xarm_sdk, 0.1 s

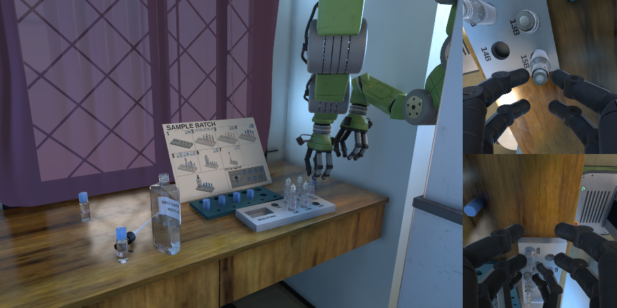R 418 -260 920, -2 21 -98, -100 -5 1, 30, tips 18 -23 146, 18 23 146, -18 23 147, -18 -23 147. L 436 -134 860, 1 3 -100, 96 -27 0, 21, tips 18 18 146, 18 -19 147, -18 -18 146, -18 18 146. Base. Camera -347 646 1206, 85 -47 -25, -48 -88 1
right.set_servo_cartesian([418.2, -260.4, 920.5, 179.6, 11.9, -87.1])
right.set_gripper_position(200)
right.move_thumb(18.4, -22.8, 146.2)
right.move_index(18.4, 22.9, 146.4)
right.move_middle(-18.4, 23.2, 147.0)
right.move_ring(-18.4, -22.8, 146.6)
left.set_servo_cartesian([435.9, -134.2, 859.8, 179.9, -1.7, 74.5])
left.set_gripper_position(139)
left.move_thumb(18.5, 18.1, 146.3)
left.move_index(18.4, -18.5, 146.9)
left.move_middle(-18.4, -17.9, 146.3)
left.move_ring(-18.4, 17.7, 146.2)
base.move(0.0, 0.0, 0.0)

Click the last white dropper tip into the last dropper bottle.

right.set_servo_cartesian([418.1, -260.3, 920.5, 179.6, 11.9, -87.1])
right.set_gripper_position(198)
right.move_thumb(18.4, -22.6, 146.2)
right.move_index(18.4, 22.5, 146.5)
right.move_ring(-18.4, -22.4, 146.3)
left.set_servo_cartesian([435.9, -133.4, 865.0, 179.7, -0.7, 74.6])
left.set_gripper_position(141)
left.move_thumb(18.4, 18.3, 146.3)
left.move_index(18.4, -18.3, 146.9)
left.move_middle(-18.4, -18.1, 146.3)
left.move_ring(-18.4, 18.7, 146.2)
base.move(0.1, -0.1, 0.0)
